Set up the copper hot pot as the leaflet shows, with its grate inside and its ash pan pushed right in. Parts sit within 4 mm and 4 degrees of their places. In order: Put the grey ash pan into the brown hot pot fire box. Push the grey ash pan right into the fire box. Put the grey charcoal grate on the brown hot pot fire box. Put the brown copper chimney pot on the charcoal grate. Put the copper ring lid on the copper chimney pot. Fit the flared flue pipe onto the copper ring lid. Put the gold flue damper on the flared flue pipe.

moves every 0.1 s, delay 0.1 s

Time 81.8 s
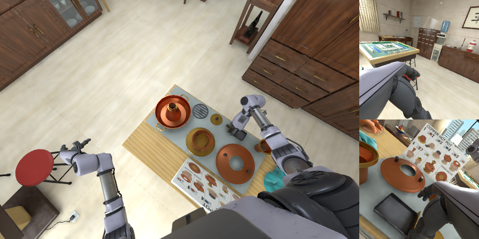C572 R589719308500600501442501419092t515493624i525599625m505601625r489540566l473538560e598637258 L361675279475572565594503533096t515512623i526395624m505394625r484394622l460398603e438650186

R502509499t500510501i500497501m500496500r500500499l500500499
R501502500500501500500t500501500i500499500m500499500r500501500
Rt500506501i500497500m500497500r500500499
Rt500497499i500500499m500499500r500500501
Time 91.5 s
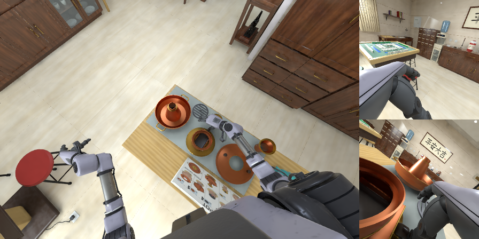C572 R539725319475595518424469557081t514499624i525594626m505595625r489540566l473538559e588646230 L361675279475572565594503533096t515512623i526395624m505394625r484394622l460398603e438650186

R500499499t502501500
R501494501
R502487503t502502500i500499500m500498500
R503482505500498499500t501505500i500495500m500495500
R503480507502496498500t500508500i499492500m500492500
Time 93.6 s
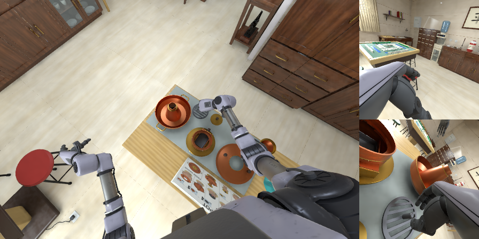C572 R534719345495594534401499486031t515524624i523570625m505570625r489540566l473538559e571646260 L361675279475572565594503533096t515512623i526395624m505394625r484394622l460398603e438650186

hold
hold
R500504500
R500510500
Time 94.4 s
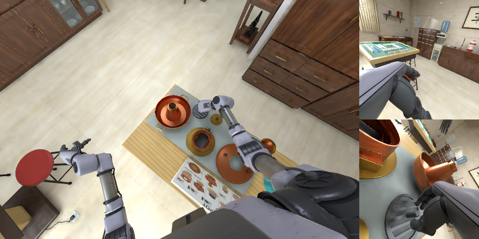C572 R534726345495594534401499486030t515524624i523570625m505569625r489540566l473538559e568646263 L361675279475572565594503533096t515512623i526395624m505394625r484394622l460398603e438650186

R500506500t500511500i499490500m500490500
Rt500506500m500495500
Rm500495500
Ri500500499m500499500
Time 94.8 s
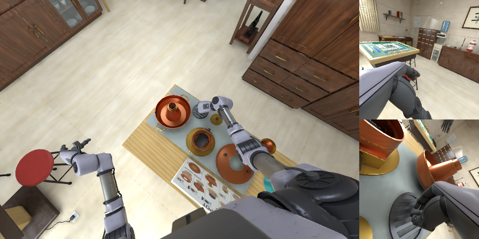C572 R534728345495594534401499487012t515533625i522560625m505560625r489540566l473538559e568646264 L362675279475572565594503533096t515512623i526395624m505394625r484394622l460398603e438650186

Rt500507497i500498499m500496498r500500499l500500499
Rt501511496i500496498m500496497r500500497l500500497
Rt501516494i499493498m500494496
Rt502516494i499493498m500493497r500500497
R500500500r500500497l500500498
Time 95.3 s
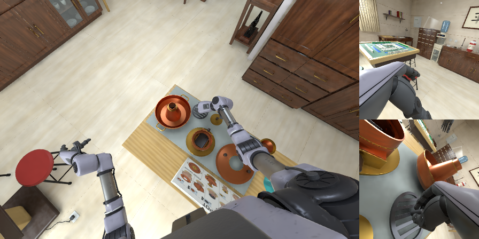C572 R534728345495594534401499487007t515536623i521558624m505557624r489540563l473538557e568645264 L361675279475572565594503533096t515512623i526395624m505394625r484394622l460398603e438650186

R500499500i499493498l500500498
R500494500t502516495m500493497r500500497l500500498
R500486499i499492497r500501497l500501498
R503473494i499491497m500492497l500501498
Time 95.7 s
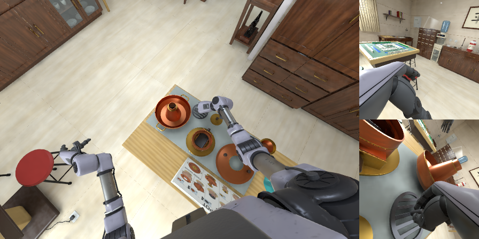C572 R534727345495594534401499487006t516537623i521559625m505557624r489540560l473538555e569646262 L361675279475572565594503533096t515512623i526395624m505394625r484394622l460398603e438650186

R505463486
R504459475t501515494r500501498l500501498
R500460467500500500500
R497468459i499489496m500494497r500501498
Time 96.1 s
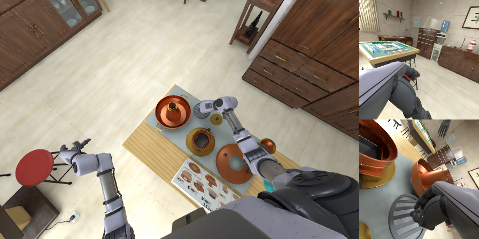C572 R535713339495594534401500487005t516537623i522559625m505555624r488541558l473539553e576647253 L361675279476572565594503533096t515512623i526395624m505394625r484394622l460398603e438650186

R495477453
R495487449m500496498r500501499l500501499
R495492446
R496497447500500500500
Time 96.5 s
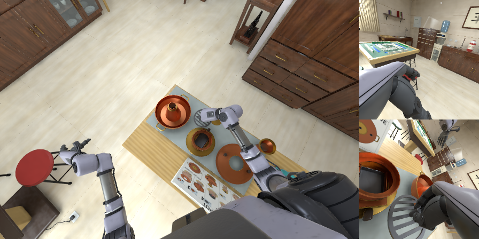C572 R533703317496594535401500487004t516538623i522560625m505554624r488543556l472540551e584647228 L361675279476572565594503533096t515512623i526395624m505394625r484394622l460398603e438650186

R496500447
R496504450
R496506456
R497508470
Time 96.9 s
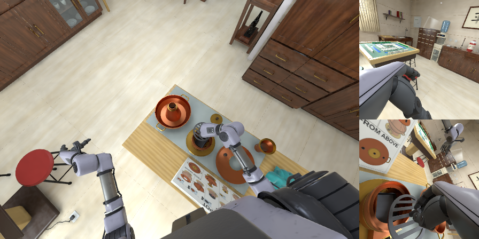C572 R531704295496594535401500487004t516538623i522560625m505554624r488543555l472540551e580644207 L361675279476572565594503533096t515512623i526395624m505394625r484394622l460398603e438650186

R499508483t501514495i499487495
R500504494
R500501498
hold
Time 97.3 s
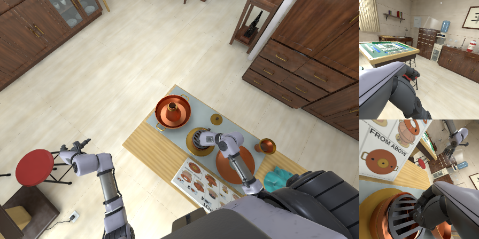C571 R539705288495594535401500486004t515538623i522559625m505554624r488543555l472540551e588642203 L371674277475572564594503534096t515512623i526395624m505394625r484394622l460398603e448650185

hold
R501497502494499501500
R502495504488498502500
R503494506486497502500
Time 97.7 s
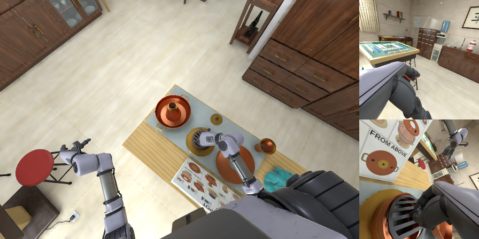C571 R539705287494595531401499485004t515538623i522559625m505554624r488543555l472540551e590642204 L370674276475572564594503534096t515512623i526395624m505394625r484394622l460398603e448650185

R502495505487497502500
R501501503491498501500t501515495i499486495
R501507501
R500511500
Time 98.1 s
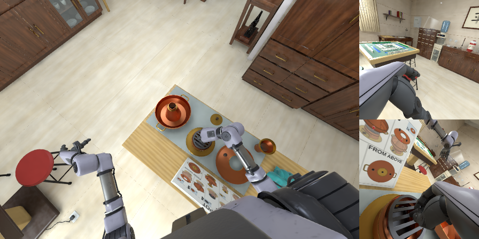C572 R531705289492599514402494483004t515537623i522559625m505554624r488543555l472540551e585645215 L362675279475572565594503533096t515512623i526395624m505394625r484394622l460398603e438650186

R500512500
R500510501
R500510500t501512496i499490496m500497499
R500507500t500504499i500496499m500499500
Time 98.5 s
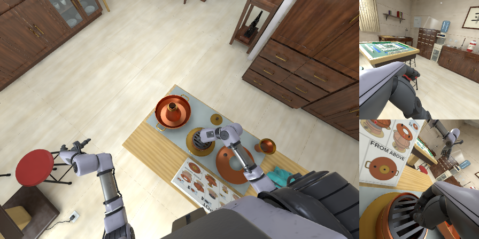C572 R531710289491599514402494483004t515537624i521559625m505554624r488543555l472540551e584645216 L361675279475572565594503533096t515512623i526395624m505394625r484394622l460398603e438650186

R500505500t500499500i500501500m500501500
hold
Rt500499500i500501500m500501500
Rt500499500m500502500
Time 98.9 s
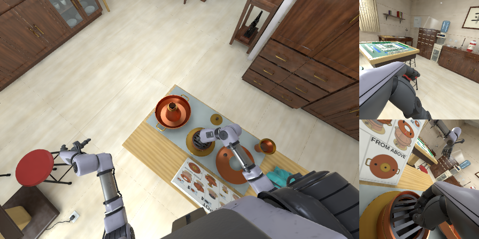C572 R531712289491599514402494483008t515535624i522561626m505555624r488543555l472540551e583646216 L361675279475572565594503533096t515512623i526395624m505394625r484394622l460398603e438650186

Rt500497500i500502500m500504500
Rt500492500i501507499m500510500r500499503l500499502
Rt500490500i501511499m500515500r500498506l500499504
Rt500491500i501508500m500511501r500497507l500499504
Ri500504500r500498506l500499505
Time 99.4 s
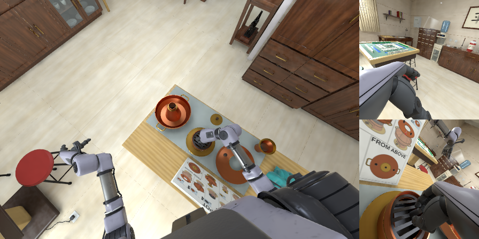C572 R531713289491599514402494483026t515527624i522569625m505567624r488541560l472539553e583646216 L361675279475572565594503533096t515512623i526395624m505394625r484394622l460398603e438650186

Rr500499505l500499504
R500494500i500499500l500499504
R500486500t500498500i500501500m500501500
R499477503t501495500i500504500m500505500
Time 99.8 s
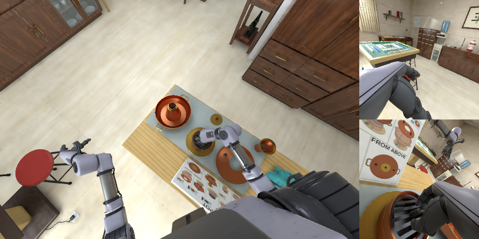C572 R531712289491599514402494483032t514524624i523571625m505570625r489540565l473538558e583646216 L361675279475572565594503533096t515512623i526395624m505394625r484394622l460398603e438650186

R497470508500501500500t501492500i501508500m500508500
R491469522501503500500t500489500i501510500m500511500
R486470536502505500500t500488500i501511500m500511500
R481477546502507499500t500489500i501510500m500510500
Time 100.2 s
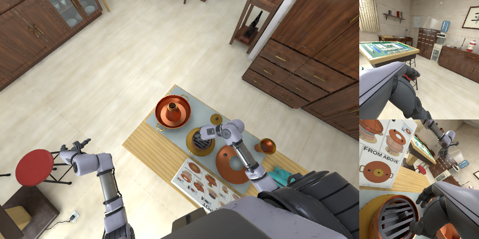C572 R529699296492599515401494486050t515515624i523580625m505580625r489540566l473538559e583647222 L362675279475572565594503533096t515512623i526395624m505394625r484394622l460398603e438650186

R481487549502507499500m500507500
R480494550502507499500
R482498547503507499500
R486500536503506499500
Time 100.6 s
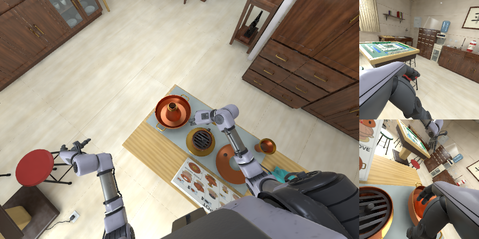C572 R521694317495598518400496496067t515506624i524588625m505588625r489540566l473538559e570651237 L361675279475572565594503533096t515512623i526395624m505394625r484394622l460398603e438650186

R490500525
R495500512
hold
hold
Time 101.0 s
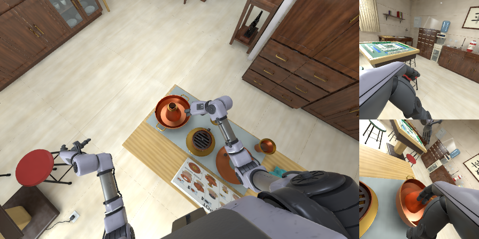C572 R518694326497598520400496500067t515506624i524588625m505588625r489540566l473538559e566651242 L361675279475572565594503533096t515512623i526395624m505394625r484394622l460398603e438650186

hold
hold
B498501501
B489506507
B475513517
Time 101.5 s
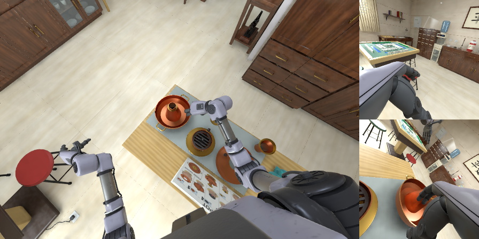C572 R517693326497598521400497500067t515506624i524588625m505588625r489540566l473538559e565651241 L361675278475572565594503533096t515512623i526395624m505394625r484394622l460398603e438650184

B461520525
B454524530
B454524530
B459520527
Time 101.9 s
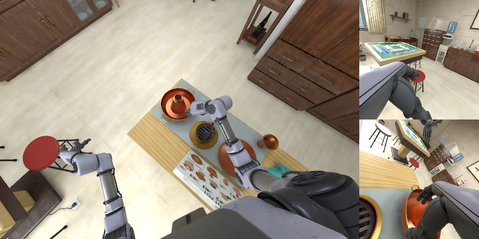C571 R516693321496598520400497495067t515506624i524588625m505588625r489540566l473538559e568650238 L362674265472572563593503538096t515512623i526395624m505394625r484394622l460398603e444650174

B469515520
B484508511
hold
hold
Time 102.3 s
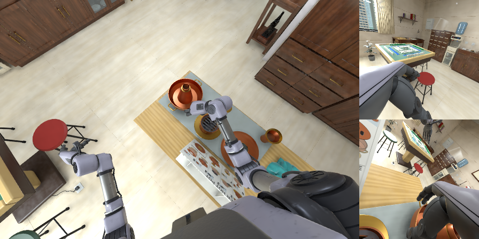C572 R521698325496598521400497497067t515506624i524588625m505588625r489540566l473538559e571655243 L366679274474572564594503535096t515512623i526395624m505394625r484394622l460398603e445654184

hold
hold
hold
hold
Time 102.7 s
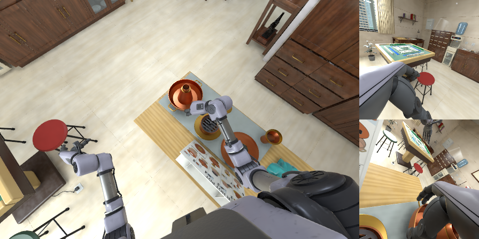C572 R521698326496598521400496498067t515506624i524588625m505588625r489540566l473538559e571655243 L366679275474572564594503535096t515512623i526395624m505394625r484394622l460398603e445654184

hold
R498496506500501500500
R495492514501502500500
R490485526503507499500
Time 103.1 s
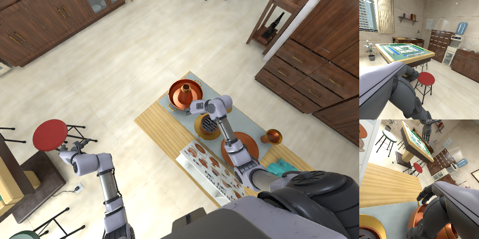C572 R520696329496598521400497499067t515506624i524588625m505588625r489540566l473538559e570655245 L366679275474572564594503535096t515512623i526395624m505394625r484394622l460398603e445654184

R486480534504513498500
R481477540505517497500
R480480543506518497500
R481488546506518497500
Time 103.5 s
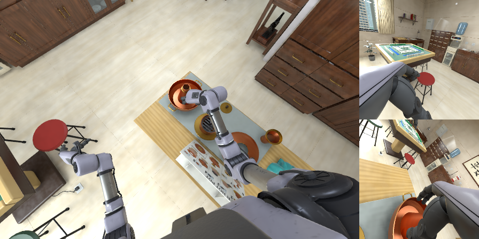C572 R514687345505596528402499521067t515506624i524588625m505588625r489540566l473538559e556653253 L366679275474572564594503535096t515512623i526395624m505394625r484394622l460398603e445654184

R484497547506517497500
R489505547506517497500
R493510545506516497500
R496510534505510498500
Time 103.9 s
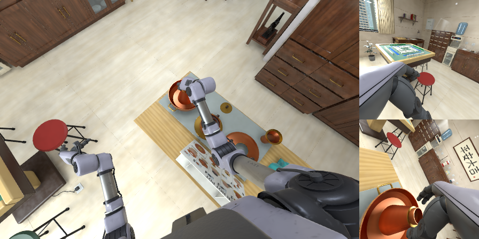C572 R509689365516594532410500544067t515506624i524588625m505588625r489540566l473538559e544649264 L366679275474572564594503535096t515512623i526395624m505394625r484394622l460398603e445654184

R498508522503505499500
R500505509
R500502503
hold
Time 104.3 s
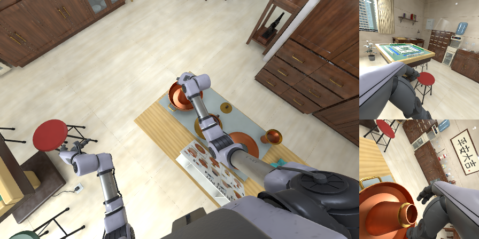C572 R508691371518593533412500548067t515506624i524588625m505588625r489540566l473538559e543646268 L366679275474572564594503535096t515512623i526395624m505394625r484394622l460398603e445654184

R500500500
R500501499
R500507500
R500514501t500504500i500497500m500498500
R500518501t500507500i499493500m500495500
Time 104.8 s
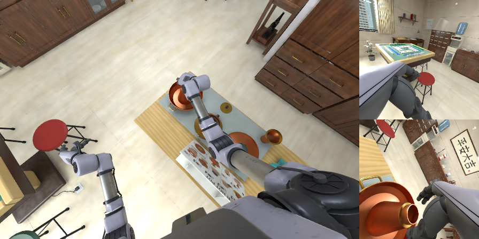C572 R508694371518593533412500548067t515506624i524587625m505588625r489540566l473538559e543646268 L366679275474572564594503535096t515512623i526395624m505394625r484394622l460398603e445654184

R499516501t500510500i499490500m500491500
R499510500t500511500i499489500m500489500
R500504500t500512500i499489500m500489500
Rt500502500i499489500m500489500
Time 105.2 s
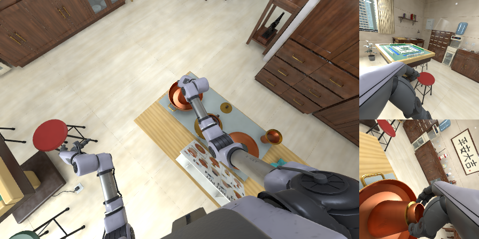C572 R508698371518592533412500548046t515516624i523577625m505577625r489540566l473538559e543646269 L366679275474572564594503535096t515512623i526395624m505394625r484394622l460398603e445654184

Rt500499500i500500501m500499500
Rt501512498i500495499m500496498r500500499l500500499
Rt502527494i499490497m500491496r500500497l500500497
R501500499t503536490i499484496m500485495
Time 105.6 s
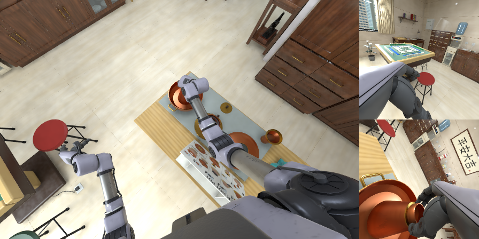C572 R508698371518593534412500548044t515517624i523576625m505576625r489540565l473538558e543646269 L366679275474572564594503535096t515512623i526395624m505394625r484394622l460398603e445654184

R501496500t502533491r500500497
R501489499t502534491i498481496m500483495r500500497l500500498
R504478495501497500500t502533491m500482495l500500498
R509466490501494500500i498480495m500482494r500500497l500500498
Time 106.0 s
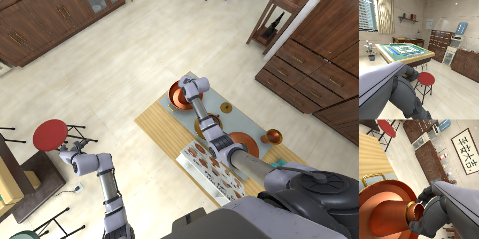C572 R509695369517593533411500546040t516521624i523575625m505576626r489540561l473538555e544647267 L366679275474572564594503535096t515512623i526395624m505394625r484394622l460398603e445654184

R512462488501489500500m500481494r500501497l500501498
R515471482499484500500t501512496i499489498m500489498l500501498
R515474480499482500500t501507498i499491499r500501498l500501498
R512479484499485500500t498482508i501508504m500508506r500499508l500499506
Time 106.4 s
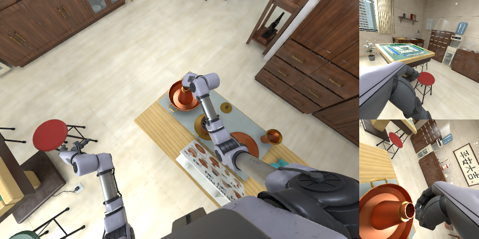C572 R514681363511592537404500528000t517549617i521557623m505554620r488541558l473539553e553650265 L366679275474572564594503535096t515512623i526395624m505394625r484394622l460398603e445654184

R506489491t498485507i500505503m500507505
R502498498499497500500t498489506i500501502m500503504
Rt499500502m500497501
R500500500t500504501i499494500m500495500l500500501
